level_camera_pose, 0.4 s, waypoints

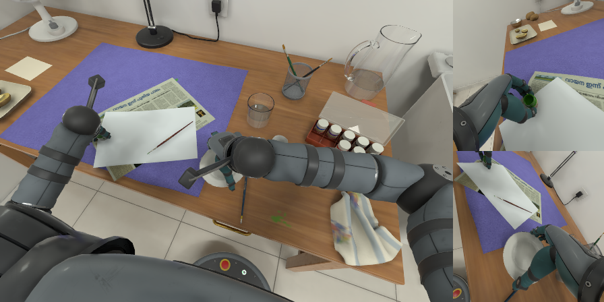R -13 461 243, 0 100 0, -39 1 92, 96, tips 15 -17 121, 21 111 122, 4 111 123, -12 108 121, -28 103 103. L -377 496 364, 6 94 34, 98 0 -17, 23, tips 14 -27 125, 24 -66 125, 6 -66 125, -10 -41 61, -21 -40 55. Camera 1281, 0 85 53, 100 0 0
R497615311500600500461501592096t500500500i500500500m500500500r500500500l500500500 L406624341506594534598500483023t500500500i500500500m500500500r500500500l500500500

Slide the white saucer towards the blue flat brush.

R497615311500600499461501592096t499507501i499491503m500496501r500497501 L408624338499594534600500502009t501495498i500502499m500502500
